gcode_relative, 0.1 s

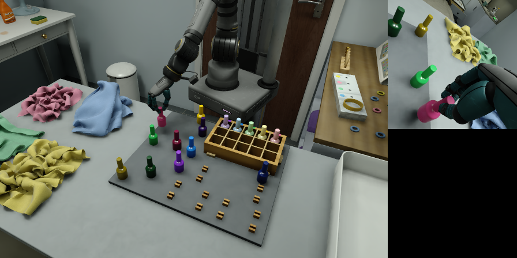R 434 6 893, 0 0 -100, 91 -41 0, 7, tips 13 28 104, 20 47 106, 5 49 105. Base. Camera 948 589 1439, -59 -50 -64, -65 76 1

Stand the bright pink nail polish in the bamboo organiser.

G91 G1 X-7.0 Y19.1 Z7.9 A0.0 B0.0 C0.0 S0.0
